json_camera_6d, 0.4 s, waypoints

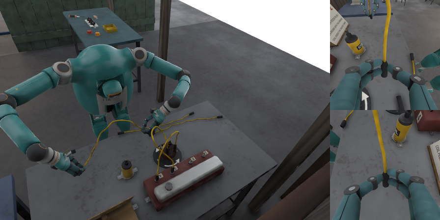R -410 281 988, 43 48 77, 54 54 -64, 8, tips 0 -12 143, 12 12 145, -12 13 145. L -119 111 1160, -73 67 14, -41 -59 69, 9, tips 0 12 144, 12 -13 145, -12 -13 145. Base. Camera 1006, 6 -74 -67
{"right": {"position": [-0.410, 0.281, 0.988], "rotation": [0.723, -0.691, 0.021, 0.539, 0.545, -0.643], "gripper": 0.008, "thumb": [0.000, -0.012, 0.143], "index": [0.012, 0.012, 0.145], "middle": [-0.012, 0.013, 0.145]}, "left": {"position": [-0.119, 0.111, 1.160], "rotation": [-0.543, -0.452, -0.708, -0.411, -0.593, 0.693], "gripper": 0.009, "thumb": [0.000, 0.012, 0.144], "index": [0.012, -0.013, 0.145], "middle": [-0.012, -0.013, 0.145]}, "base": [0.000, 0.000, 0.000]}

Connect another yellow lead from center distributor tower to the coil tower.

{"right": {"position": [-0.361, 0.273, 0.971], "rotation": [0.561, -0.743, -0.365, 0.342, 0.610, -0.714], "gripper": 0.000, "thumb": [0.000, 0.005, 0.135], "index": [0.012, -0.003, 0.139], "middle": [-0.012, -0.002, 0.139]}, "left": {"position": [-0.096, 0.105, 1.139], "rotation": [-0.271, -0.602, -0.751, -0.539, -0.552, 0.637], "gripper": 0.000, "thumb": [0.000, -0.003, 0.137], "index": [0.012, 0.000, 0.140], "middle": [-0.012, 0.000, 0.140]}, "base": [0.000, 0.000, 0.000]}
